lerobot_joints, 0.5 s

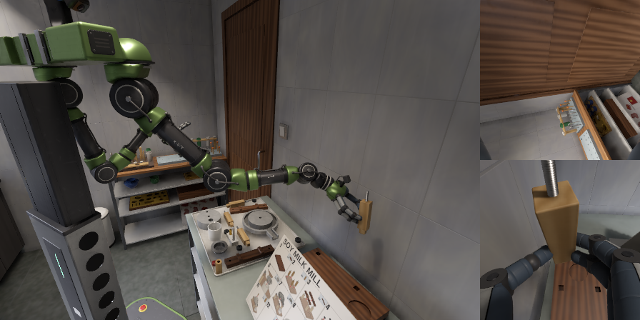R joints 56 35 60 -39 -34 148, 373 -915 338, -47 -77 -44, -87 50 5, 21, tips 0 -17 142, 12 22 147, -12 20 146. L joints -18 6 127 -2 -101 -2, 599 56 432, 90 -28 -33, -30 14 -94, 126, tips 0 103 127, 12 -102 129, -12 -102 129. Torso joints 798. Base. Camera -407 -867 805, 82 45 -36, 48 -88 -1
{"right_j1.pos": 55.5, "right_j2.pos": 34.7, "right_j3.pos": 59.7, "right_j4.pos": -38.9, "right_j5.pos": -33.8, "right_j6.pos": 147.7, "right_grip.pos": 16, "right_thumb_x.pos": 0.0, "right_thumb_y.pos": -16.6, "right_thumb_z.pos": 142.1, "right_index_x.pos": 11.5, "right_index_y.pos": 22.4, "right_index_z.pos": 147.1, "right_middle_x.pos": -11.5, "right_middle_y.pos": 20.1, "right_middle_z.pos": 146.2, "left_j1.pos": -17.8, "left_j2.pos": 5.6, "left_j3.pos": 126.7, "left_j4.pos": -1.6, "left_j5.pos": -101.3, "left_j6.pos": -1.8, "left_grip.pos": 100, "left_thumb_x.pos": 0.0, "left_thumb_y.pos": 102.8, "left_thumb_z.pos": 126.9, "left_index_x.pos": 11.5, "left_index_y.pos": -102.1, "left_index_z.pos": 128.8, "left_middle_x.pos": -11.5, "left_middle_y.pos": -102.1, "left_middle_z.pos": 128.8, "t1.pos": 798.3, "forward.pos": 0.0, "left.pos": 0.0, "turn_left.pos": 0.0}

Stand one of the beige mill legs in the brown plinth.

{"right_j1.pos": 57.5, "right_j2.pos": 40.5, "right_j3.pos": 50.1, "right_j4.pos": -44.0, "right_j5.pos": -30.6, "right_j6.pos": 160.9, "right_grip.pos": 5, "right_thumb_x.pos": 0.0, "right_thumb_y.pos": 9.4, "right_thumb_z.pos": 129.1, "right_index_x.pos": 11.5, "right_index_y.pos": -10.6, "right_index_z.pos": 130.1, "right_middle_x.pos": -11.5, "right_middle_y.pos": -6.7, "right_middle_z.pos": 134.2, "left_j1.pos": -17.8, "left_j2.pos": 5.6, "left_j3.pos": 126.7, "left_j4.pos": -1.6, "left_j5.pos": -101.3, "left_j6.pos": -1.8, "left_grip.pos": 100, "left_thumb_x.pos": 0.0, "left_thumb_y.pos": 102.8, "left_thumb_z.pos": 127.1, "left_index_x.pos": 11.5, "left_index_y.pos": -102.4, "left_index_z.pos": 128.6, "left_middle_x.pos": -11.5, "left_middle_y.pos": -102.4, "left_middle_z.pos": 128.6, "t1.pos": 798.3, "forward.pos": 0.0, "left.pos": 0.0, "turn_left.pos": 0.0}
